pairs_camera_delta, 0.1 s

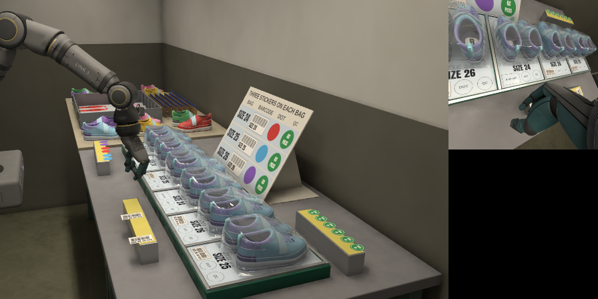R -251 63 1222, -39 74 55, 69 63 -35, 11, tips 12 23 104, 13 56 105, 5 36 62. Base. Camera 505, 1 -95 -30

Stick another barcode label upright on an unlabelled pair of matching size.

position x=+6 y=+16 z=-55 rotation rx=+3.9 ry=+20.8 rz=+10.7 grip=+1 thumb thumb_x=+0 thumb_y=+0 thumb_z=+0 index index_x=+0 index_y=+0 index_z=+1 middle middle_x=+0 middle_y=+0 middle_z=+0
